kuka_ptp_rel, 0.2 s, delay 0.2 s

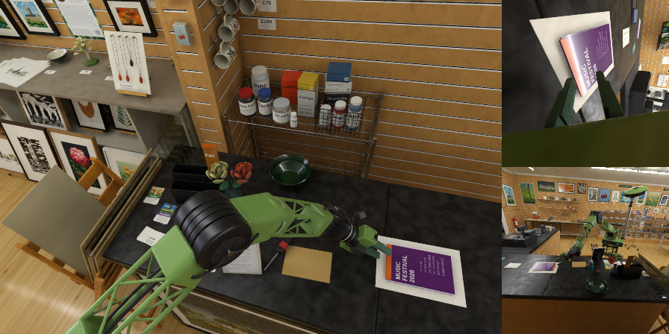R joints 11 62 77 -90 39 36, 1103 -364 50, 38 -72 -58, 27 -52 81, 36. Torso joints 772. Camera 537 -459 1077, 41 52 -75, 69 -71 -11

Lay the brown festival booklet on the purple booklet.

PTP_REL {A1 -1.80, A2 -2.83, A3 0.59, A4 5.24, A5 1.83, A6 1.09}
